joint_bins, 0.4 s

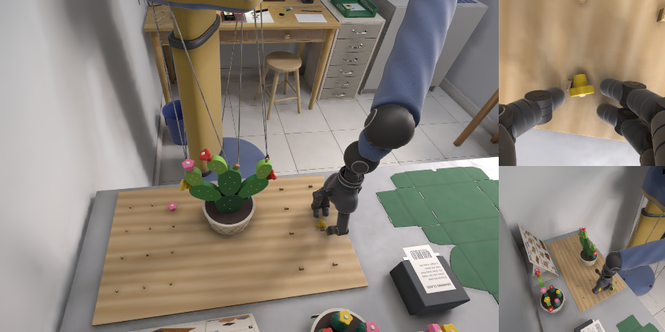R joints 81 0 121 97 57 -11 54, 541 -652 37, -5 -5 -100, -50 86 -2, 37, tips 0 -31 177, 15 29 178, -15 28 178. Torso joints 894. Base. Camera 411 -1126 740, -15 65 -75, 96 28 4

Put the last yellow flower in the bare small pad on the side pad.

127 128 128 127 128 128 128 57 128 131 128 128 126 128 128 126 128 128 128 128 128
